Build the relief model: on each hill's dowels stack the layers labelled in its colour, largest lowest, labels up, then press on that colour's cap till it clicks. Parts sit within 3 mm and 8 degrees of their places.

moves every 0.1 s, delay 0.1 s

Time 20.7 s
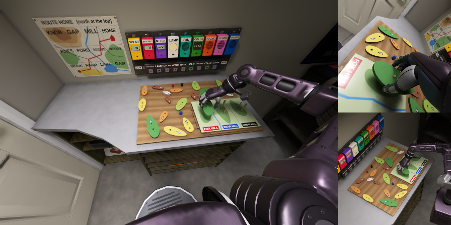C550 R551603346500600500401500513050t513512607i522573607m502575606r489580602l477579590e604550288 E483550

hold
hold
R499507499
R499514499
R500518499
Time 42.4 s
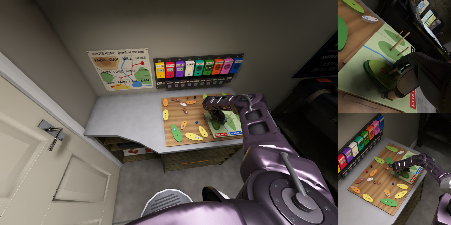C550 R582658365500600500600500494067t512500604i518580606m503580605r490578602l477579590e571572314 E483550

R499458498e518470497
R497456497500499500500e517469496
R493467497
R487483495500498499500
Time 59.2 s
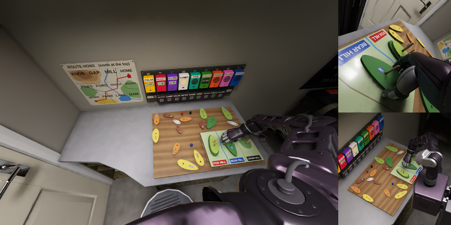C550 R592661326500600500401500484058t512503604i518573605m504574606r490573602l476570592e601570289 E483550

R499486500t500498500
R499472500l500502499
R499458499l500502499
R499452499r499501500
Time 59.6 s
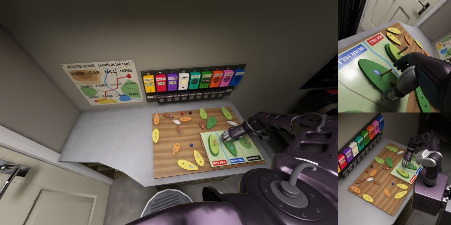C550 R592654326500600500401500484068t512499604i518579605m504579606r490579602l477578591e603566286 E483550

R498461501500501500500
R497476504499503500500
R495488512499507500500
R492494521500511500500
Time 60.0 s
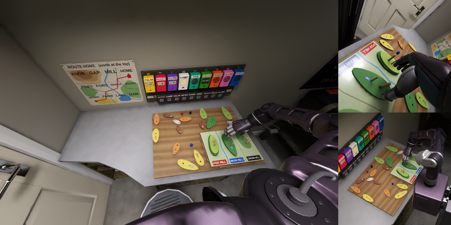C550 R591640327500600500401500487067t512499605i518579605m504579606r489580602l477578591e608559280 E483550

R489498529500515500500
R487499534500517500500
R487501536500519500500
R487503536500519500500
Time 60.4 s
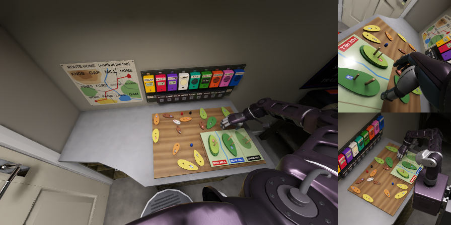C550 R588640337500600500400500505067t512499605i518579605m504579606r489580602l477578591e606560284 E483550

R487505536500519500500
R487507536501519500500
R487507537501520500500
R488507535501519500500
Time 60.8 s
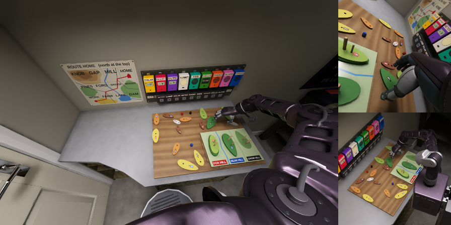C550 R583642354499600500406500534067t512499605i518579605m504579606r489580602l477578591e601564291 E483550

R489506531500516499500
R490506525500513499500e486512511
R492504518501510500500
R495502510501507500500
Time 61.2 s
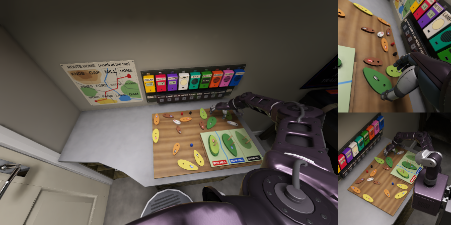C550 R578645366500600499416500554067t512500605i518579605m504579606r489580602l477578591e594568298 E483550

R498500505
hold
hold
hold
R499510497
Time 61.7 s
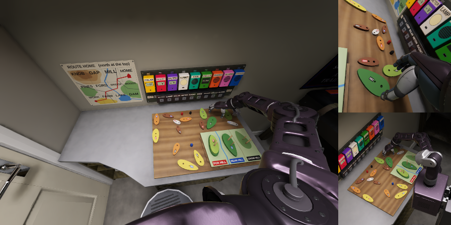C550 R578645368500600500418500557067t512500605i518579605m504579606r489580602l477578591e593570299 E483550

R498522496
R497529496e488525501
R496530497e486529501
R497528496e485527501
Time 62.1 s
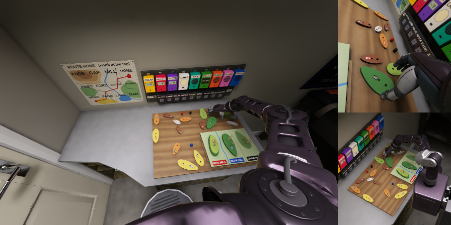C550 R577653367500600500418500557067t512500605i518579605m504579606r489580602l477578591e590575300 E483550

R498523497e484523502
R499516498
R499512499
R499508499
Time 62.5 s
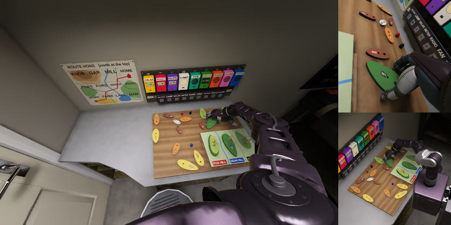C550 R577662367500600500418500557067t512500605i518579605m504579606r489580602l477578591e584585300 E483550

R499505499
hold
hold
R499499499
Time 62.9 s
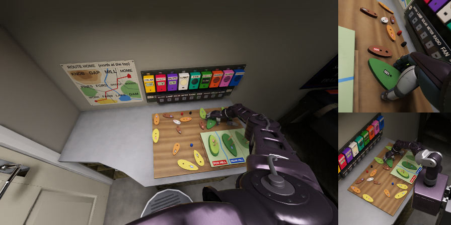C550 R577665367500600500418500557067t512500605i518579605m504579606r489580602l477578591e581587301 E483550

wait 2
Rt500505500i500494500m500496500r500494500l499495501
R499500499
Rt500505500i500494500m500495500r500494500l500495501
Rt500505500i500494500m500495500r500494500l500499499
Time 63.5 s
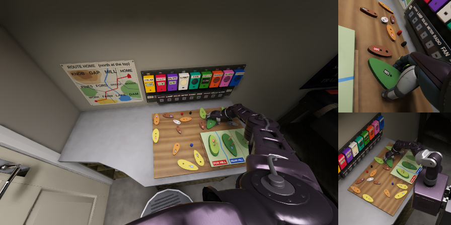C550 R577665367500600500418500557059t512504605i518574605m504576605r489574602l477571593e581587302 E483550

Rt500505500i500494500m500495500r500495500l499501499
Rt500499500i500498500m500495500r500495500l499502498
Ri500501500m500495500r500501500
Ri500501500m500495500
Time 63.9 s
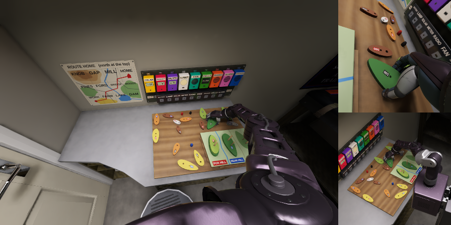C550 R577665367500600500418500557055t513504604i518570605m504571606r489570602l477569593e581587302 E483550

Rt500504500i500498500m500500499r501500500l500497499
Rt501512500i500493500m500498499
Rt501519499i500490499m500496499r500498500
R499494499t501520498i499490499m500494499r500497500
R499485498500501500500i499489499m500493499l500499500
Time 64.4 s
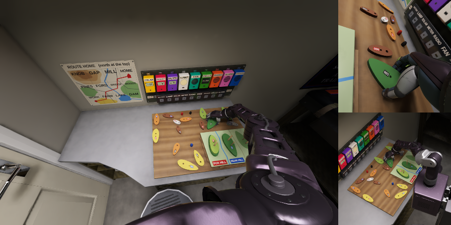C550 R577665367500600500418500557052t513506605i518569605m504571605r490571602l477567591e581587302 E483550

R501480497500503500500
R503482495500506500500t500519498
R506485493500510500500r500497500
R509486490500515500500
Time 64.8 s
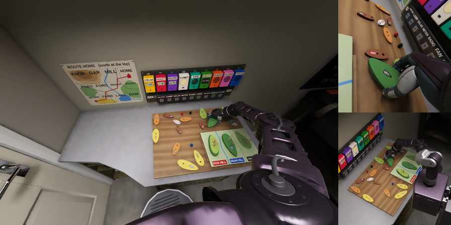C550 R578660366500600500420500560052t513506604i517569605m503571605r490570602l477566591e589582298 E483550

R511485487501519500500
R512485486501520501500
R512485487500520501500
R512485488500520500500
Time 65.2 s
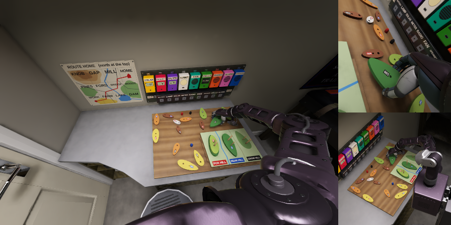C550 R582654362500600501437499578052t513506604i517569605m503571605r489570602l477566591e599573290 E483550

R512485488500520500500
R511485488500520500500
R511485487499520500500t499519498i500489499
R511485487499521501500
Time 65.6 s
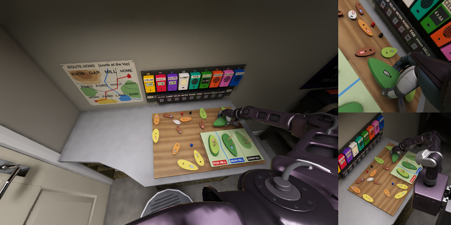C550 R588649357500600501460500592052t513506604i517569605m503571605r489570602l477566591e605564284 E483550

R511485487500521501500
R511486488500520500500
R511486488500520500500
R512487488500521500500
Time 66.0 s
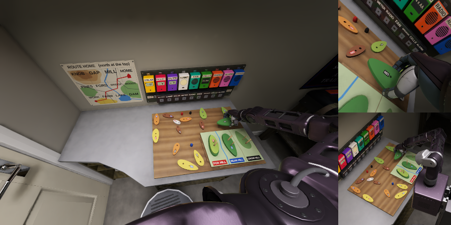C550 R592643352500600500487500599052t513506604i518569605m503571605r489570602l477566591e609559278 E483550

R512490488500521500500
R512493488500521500500
R512495488500521500500
R512496488500520500500
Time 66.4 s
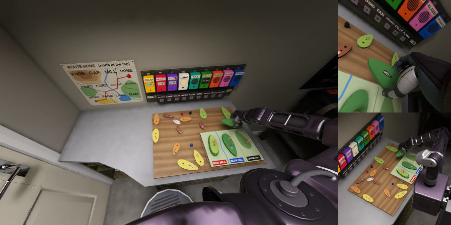C550 R598639348500600500516500599051t513506604i518569605m503571605r489570602l477566591e611555273 E483550

R512496488500520500500
R512496488500520500500
R512495488500520500500
R511495488499520500500
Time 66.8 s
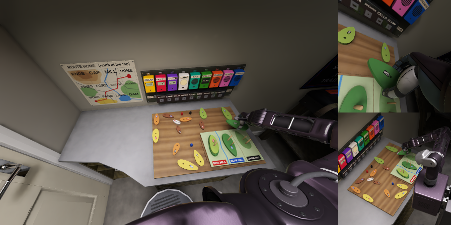C550 R603637343500600501543500590051t513506604i518569605m503571605r489570602l477566591e612554270 E483550

R511496488499520500500
R512496489500520499500
R512496488500520499500
R512495488500520500500
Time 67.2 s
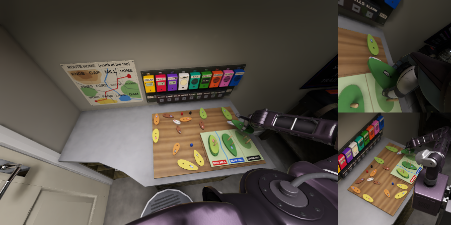C550 R608636338500600500566500575051t513506604i518569605m503571605r489570602l477566591e612553269 E483550

R512495488500520500500
R512496488499520500500
R511496489499519500500
R509497491500516500500
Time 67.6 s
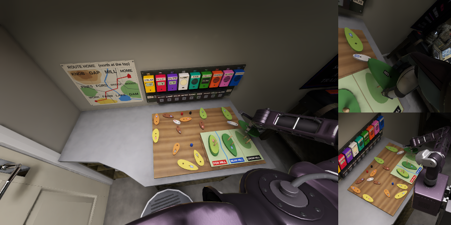C550 R614634334500600500585500553051t513506604i518569605m503571605r489570602l477566591e613552268 E483550

R507497493500512499500
R504498495500508500500e501503499
R502498497500505500500e501503498
hold
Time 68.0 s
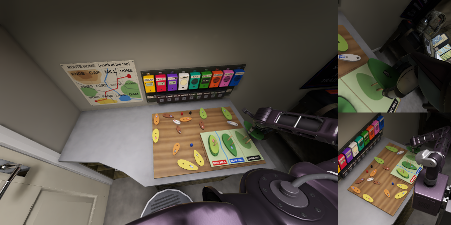C550 R617633331500600500593500537051t513506604i518569605m503571605r489570602l477566591e613552267 E483550

hold
hold
hold
Rt498519498m500494500r501497500
R499500500
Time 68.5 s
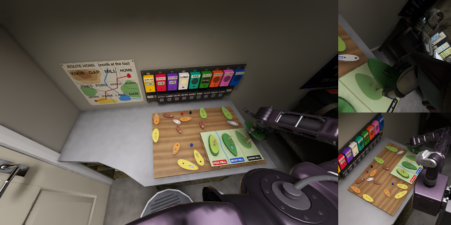C550 R617632330500600500594500535051t512506604i518569605m503571605r489570602l477566591e613552267 E483550

R499500501
hold
Rt501519498
hold
hold
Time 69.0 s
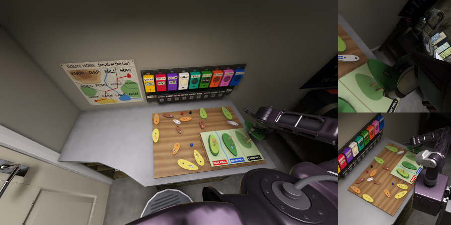C550 R617632331500600500594500535052t511506604i518569605m503571606r490571602l477566591e613552267 E483550

R498506500500501500500
R498513500500502500500
R497520501500502499500
R498522501500502499500t502519498
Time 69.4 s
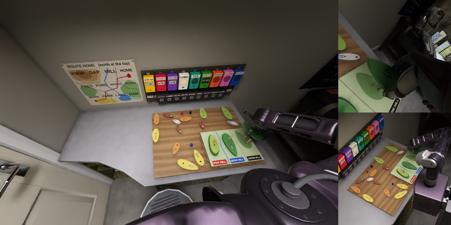C550 R617636331500600500594500534052t511506604i518569605m503571606r490571602l477566591e612553269 E483550

R498520500
R499516499
R499508499
R499503500
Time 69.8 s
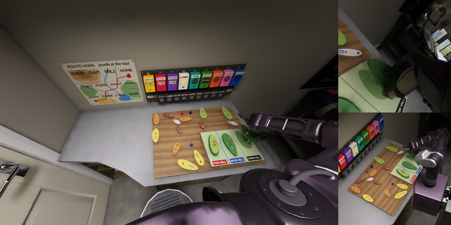C550 R617644331500600500595500533052t512506604i518569605m503571606r490570602l477566591e611556273 E483550

hold
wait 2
R499500500500499500500
R500502500
R500504500499499500500
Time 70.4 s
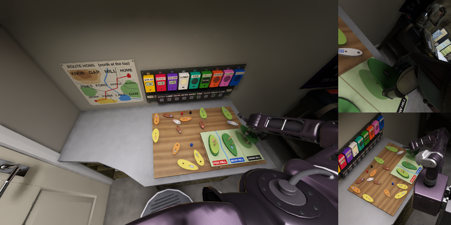C550 R617644331500600500594500533052t512506604i518569605m503571606r490570602l477566591e611556274 E483550

R499506500
R499507499
R499508499
R499508500
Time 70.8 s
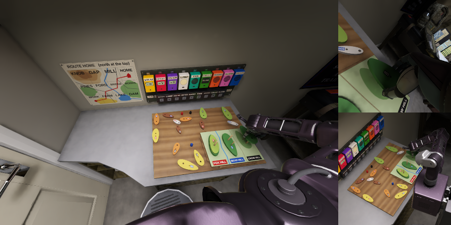C550 R617647331500600499594500534052t512506604i518569605m503571606r490570602l477566591e610557275 E483550

R499508500
R499505500
hold
hold
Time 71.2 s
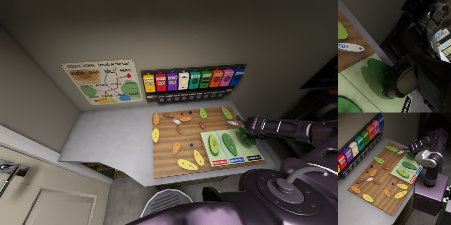C550 R617650331500600499594500534052t512506604i518569605m503571606r490570602l477566591e609559276 E483550

hold
R499506499
R499511499
R499515500e495506511
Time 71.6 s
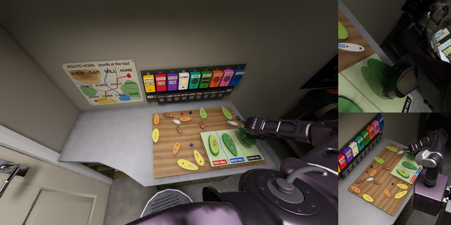C550 R617650331500600499594500534052t512506604i518569605m503571606r490570602l477566591e609559277 E483550

R499514500
R499514500
R499514499
R499510500
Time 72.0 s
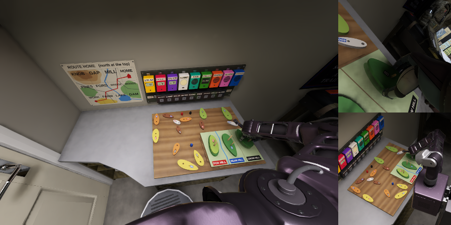C550 R617658331500600499594500534052t512506604i518569605m503571606r490570602l477566591e607562280 E483550

R499506500
hold
hold
hold
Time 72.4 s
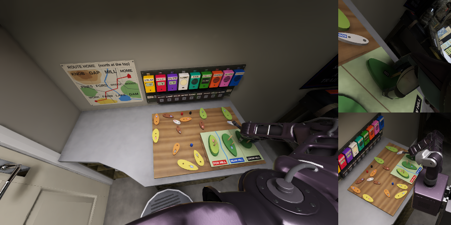C550 R617661331500600499594500534052t512506604i518569605m503571606r490570602l477566591e606564282 E483550

R499501500t500510500i500495500m500497500r500499500
Rt499500500i500499500m500499500r500499500
Rt500498500i500502500m500502500r500502500l500502500
Rt500496500i500504500m500504500r500505500l500505500
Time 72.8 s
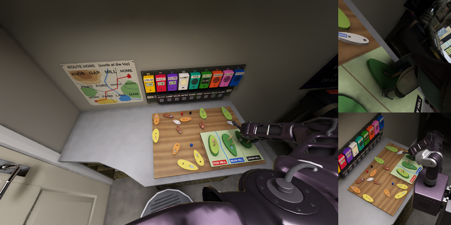C550 R617661331500600499594500534054t512504604i518569605m503571606r490570602l477566591e606565282 E483550

Rt500493500i500511500m500510500r500510500l500511499
R499498499t500495500i500509500r500508500l500513498
R499487499t500498500i500505500m500506499l500509498
R499474500m500501499l500503499
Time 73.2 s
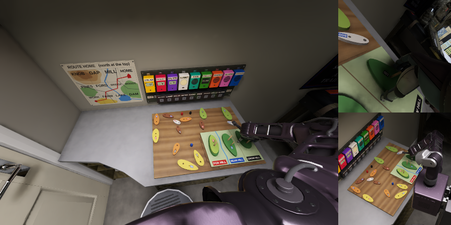C550 R617661331500600499594500534070t512498604i518579605m503580606r490580602l477579590e606564282 E483550

R499460500t501501500
R499455499m500499500
R498466500500499500500t500501500
R497482501
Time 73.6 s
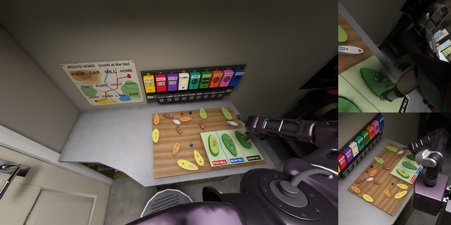C550 R617645331500600500594500534069t513499604i518580606m503580605r490580602l477580590e610558275 E483550

R498494501500499500500
hold
R499500500
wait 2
R494497502500497500500
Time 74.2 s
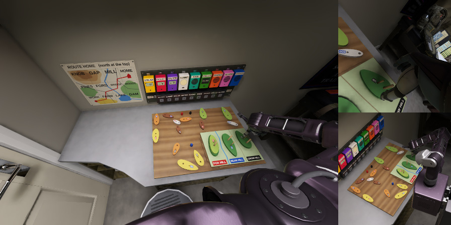C550 R616643331500600499594500535068t512499604i518580606m503580605r490580602l477580589e611556273 E483550

R488495505500493500500
R479493509500486500500
R471493511500482500500
R467494513500479500500
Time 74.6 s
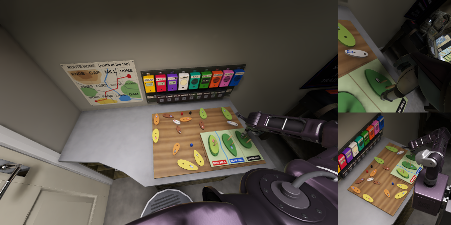C550 R612641333500600499590500544068t512499604i518580606m503580605r490580602l477580589e611556273 E483550

R466496513500479501500
R466498512500479501500
R465499511500479500500
R466500510500479500500
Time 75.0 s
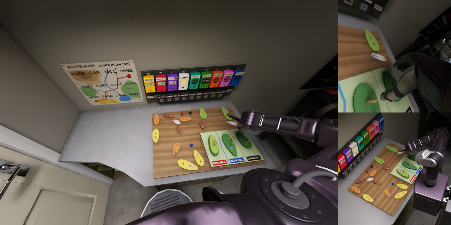C550 R599640338500600499573501568068t512499604i518580606m503580605r490580602l477580589e610556274 E483550

R466500510500479500500
R466500509501479500500
R465501509501479501500
R465501508500479501500
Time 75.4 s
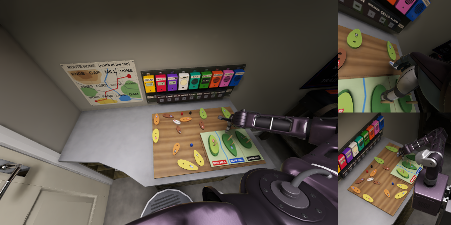C550 R586640342501600500551500586068t512499604i518580606m503580605r490580602l477580589e609558278 E483550

R465501507500479500500
R465501507500479500500
R465502506500479500500
R465502505500479500500
